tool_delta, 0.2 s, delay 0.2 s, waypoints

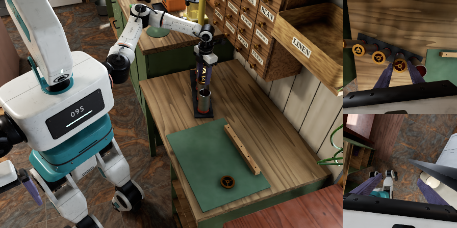R -426 732 354, 0 100 1, -84 0 -54, 128. L 141 975 1170, 0 100 0, 51 0 -86, 51. Base. Camera 1128, -1 72 69, 100 2 0

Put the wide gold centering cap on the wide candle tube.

R500500500500501499500 L500500506500500491494 B499500500
